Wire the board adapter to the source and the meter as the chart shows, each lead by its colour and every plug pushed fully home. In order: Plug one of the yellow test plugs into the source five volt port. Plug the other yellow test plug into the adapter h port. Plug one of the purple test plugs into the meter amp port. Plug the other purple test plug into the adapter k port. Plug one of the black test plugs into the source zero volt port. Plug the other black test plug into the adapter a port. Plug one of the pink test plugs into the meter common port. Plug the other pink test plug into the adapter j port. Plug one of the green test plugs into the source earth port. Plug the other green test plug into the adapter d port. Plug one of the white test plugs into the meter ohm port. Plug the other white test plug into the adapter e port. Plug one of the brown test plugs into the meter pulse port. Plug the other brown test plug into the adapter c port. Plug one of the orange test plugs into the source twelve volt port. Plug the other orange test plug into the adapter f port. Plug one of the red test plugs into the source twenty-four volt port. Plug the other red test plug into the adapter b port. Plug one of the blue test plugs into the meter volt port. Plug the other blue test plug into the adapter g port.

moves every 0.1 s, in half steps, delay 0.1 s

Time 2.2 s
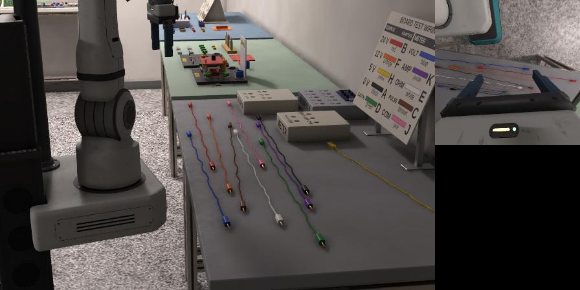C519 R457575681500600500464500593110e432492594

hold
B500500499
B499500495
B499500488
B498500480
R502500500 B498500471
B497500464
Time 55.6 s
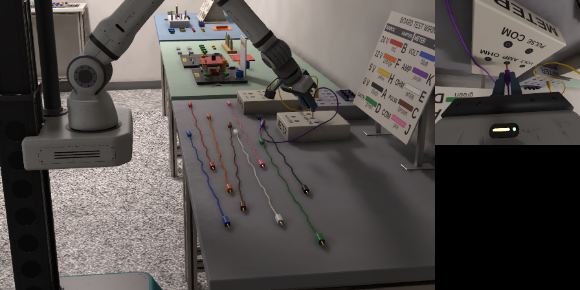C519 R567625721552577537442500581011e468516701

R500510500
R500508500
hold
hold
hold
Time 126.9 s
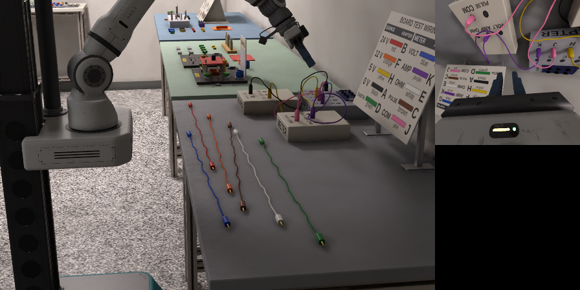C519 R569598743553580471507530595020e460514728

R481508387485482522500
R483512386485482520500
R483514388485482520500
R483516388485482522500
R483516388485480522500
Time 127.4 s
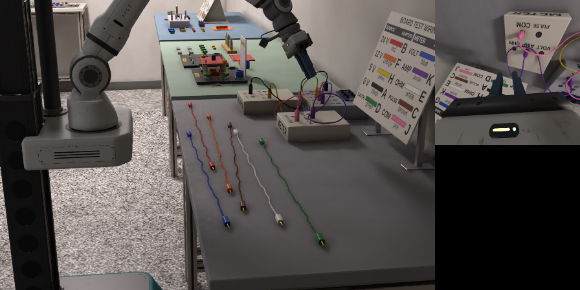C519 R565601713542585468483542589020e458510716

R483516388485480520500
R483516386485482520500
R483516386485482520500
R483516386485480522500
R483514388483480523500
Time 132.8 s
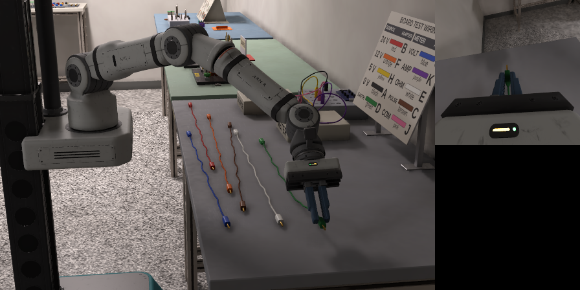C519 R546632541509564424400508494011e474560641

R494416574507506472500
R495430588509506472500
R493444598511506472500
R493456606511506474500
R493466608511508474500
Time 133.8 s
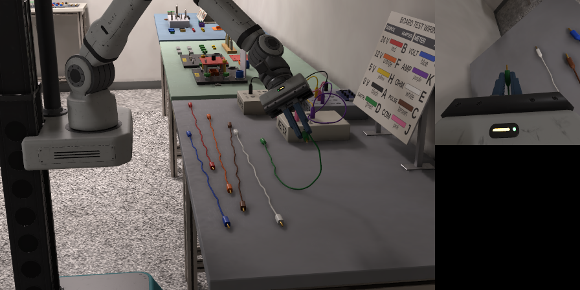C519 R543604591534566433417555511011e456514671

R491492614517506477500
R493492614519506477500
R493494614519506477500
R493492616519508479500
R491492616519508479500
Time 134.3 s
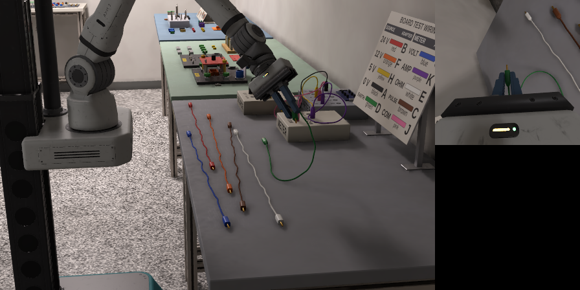C519 R540602622546567441432569525011e446504685

R493492614521506481500
R493492614521506481500
R493492616523506481500
R491492616524506483500
R491492614524508485500
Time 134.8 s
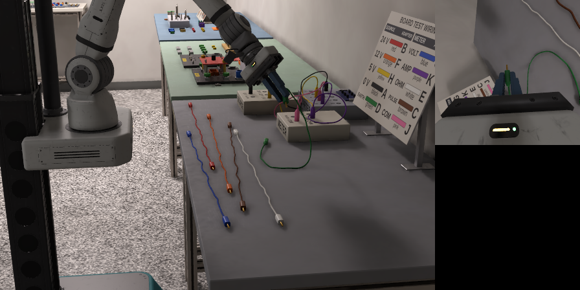C519 R538599653554568451447573543011e437498696

R493492616524508485500
R493492618526506485500
R491492616526506485500
R493490614526506487500
R493492616526508489500
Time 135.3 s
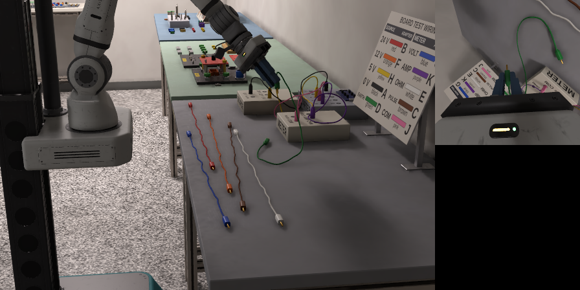C519 R535597684561570462461568562011e428496704

R493490618528508491500
R491490618528506491500
R493490616526506491500
R493492618526508493500
R493492618528508495500
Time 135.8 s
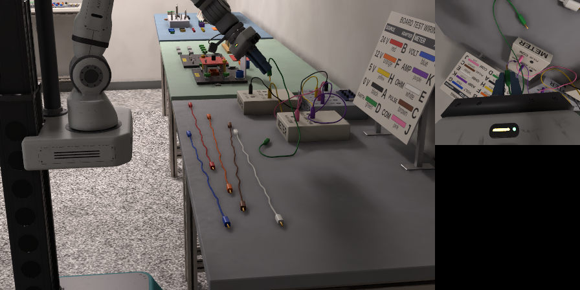C519 R532594715565571474472554579011e424495710

R491494616528508495500
R491496618528508495500
R491500618528508497500
R491504618528508499500
R489510616528508499500
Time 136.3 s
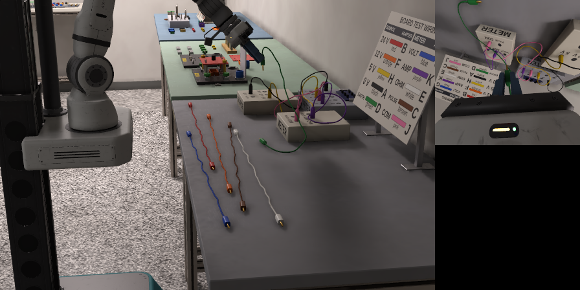C519 R529593746566574487481534592011e425495716

R489520616526508499500
R491528614526508501500
R491546604526508503500
R493564592526508503500
R494582568520506501500
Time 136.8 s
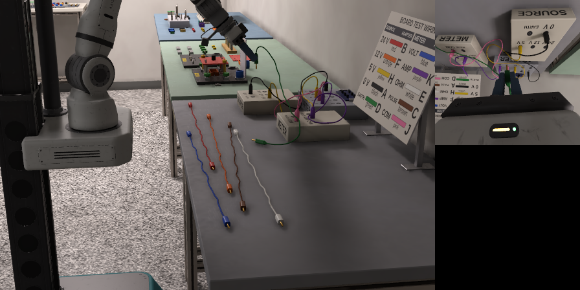C519 R526600776565576499489510599011e431499728

R495594544512504502500
R497584524506502502500
R498564514
R498532506
R500510502
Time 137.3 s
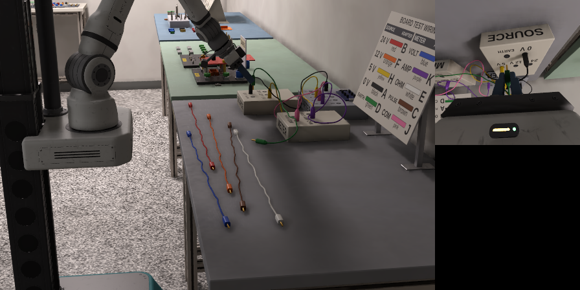C519 R525620788564577505493500600011e441508740

hold
hold
hold
R500506498
R498512498
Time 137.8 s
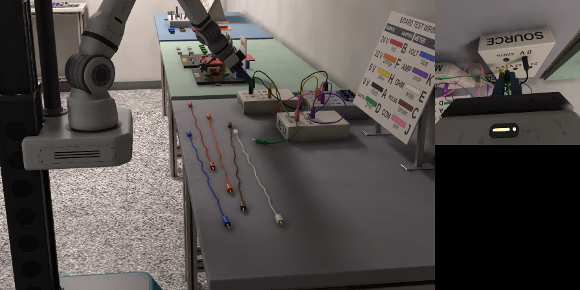C519 R525622788564577505493500600011e442508741

R500514500
R500514500
R500512500
R500510500
R500508500
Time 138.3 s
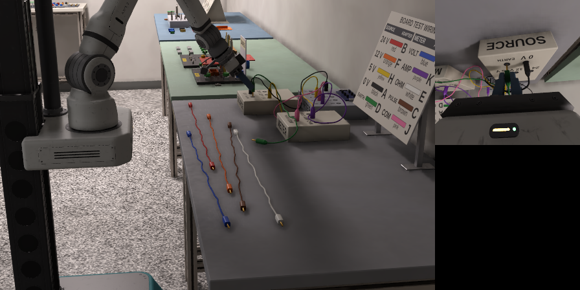C519 R525625788564577505493500600011e444510743

R500510500
hold
R500504500
hold
hold
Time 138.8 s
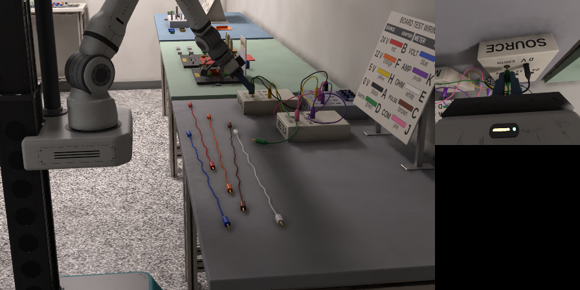C519 R525627788564576505493500600011e444510743

R500512500
R500520498
R500526500
R500526498
R500528498
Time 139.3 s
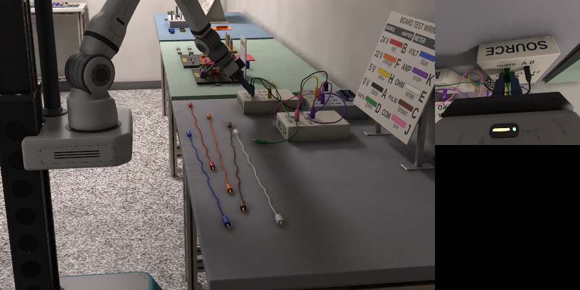C519 R525629788565576505493500600011e445511744

R500528500
hold
hold
hold
R500512500
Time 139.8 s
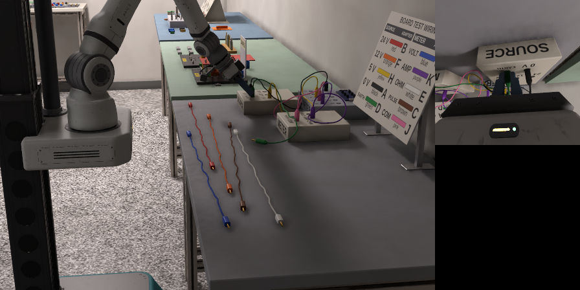C519 R525630788566575505493499600011e446512746

R500504500
R500500500
R500496500
R500494500
hold
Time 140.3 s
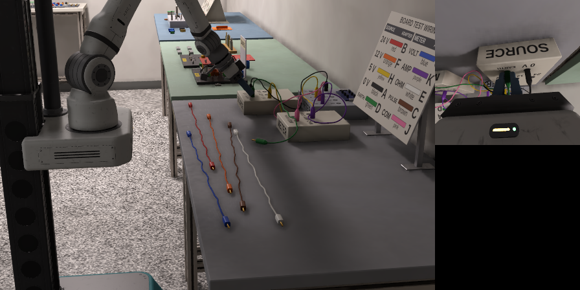C519 R525630788564576505493500600011e446512745

hold
R500498500500500498510
R500500500500500498509
hold
hold
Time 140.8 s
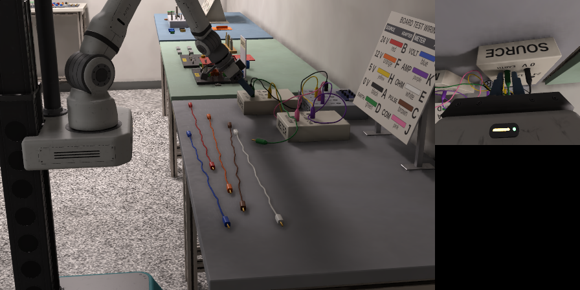C519 R525630788564576505493500600021e446512745

hold
hold
hold
R496470498
R492438496498504500500
R492418492492516498500
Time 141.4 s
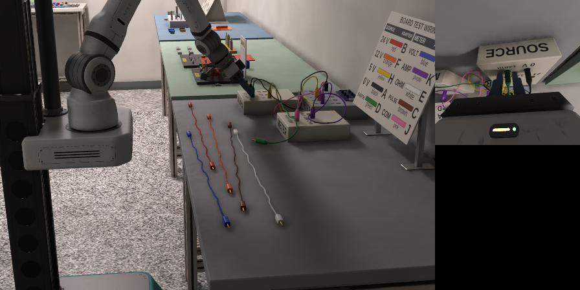C519 R525628788564576505493500600020e445511744

R492416488486528498500
R491418482484534502500
R491420472482536505500
R493422462482536509500
R493428454482536511500
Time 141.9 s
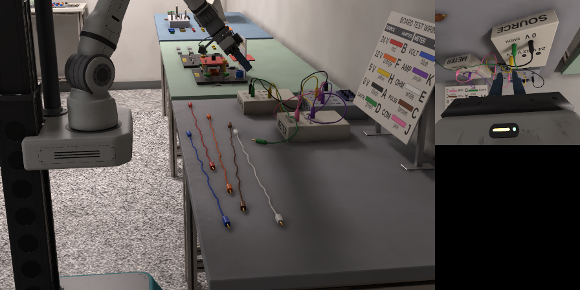C519 R522606783562576481516511598020e436505740

R494434444484534514500
R496442434486534516500
R500454426489534520500
R500466422489532522500
R502480418493530524500
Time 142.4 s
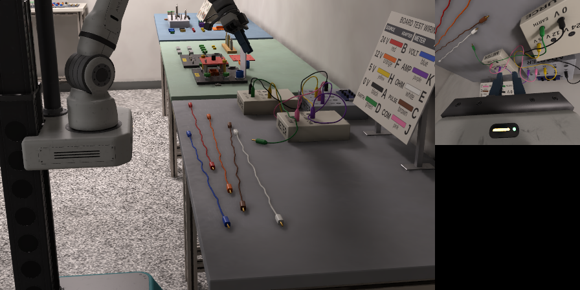C519 R521590768541579455542528586020e437504736

R504488416495530524500
R504496418499528526500
R504502422501526528500
R504506422505526530500
R506510424507526530500
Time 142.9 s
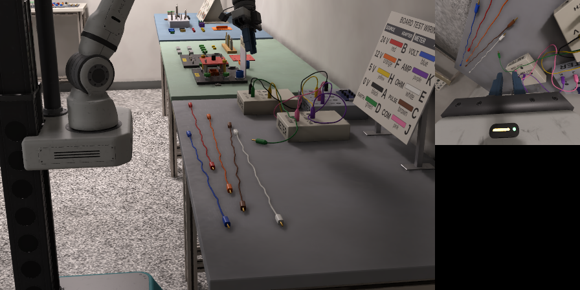C519 R522587747508583445555542572020e444505731

R506514428511524528500
R506516430513522528500
R504518432517520528500
R506520434521520527500
R506522438523518525500
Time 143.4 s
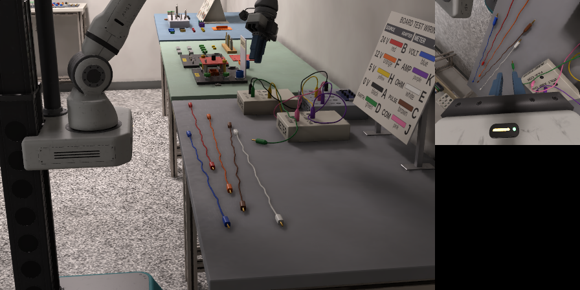C519 R523591727474586457557550565020e456510722

R506524440525518523500
R504526442527516521500
R504528442529516519500
R506530446531516517500
R507532450532514515500
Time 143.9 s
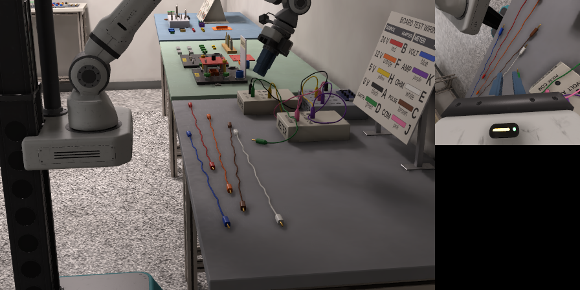C519 R525597711450585484557546568020e467516711

R507536454534512513500
R505540456534512511500
R505544462534512507500
R503548468536512505500
R503550476536512503500
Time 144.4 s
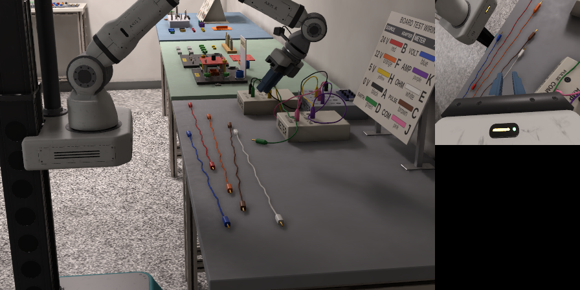C519 R527608699440579517561531573020e476525697

R501554482538510501500
R500556492538510499500
R498556498534510497500
R498550502524508495500
R498542504516504496500
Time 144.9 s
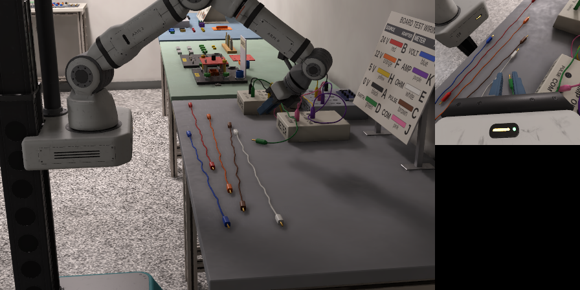C519 R527622696443567548568506573020e483535685

R498526504
hold
hold
hold
hold
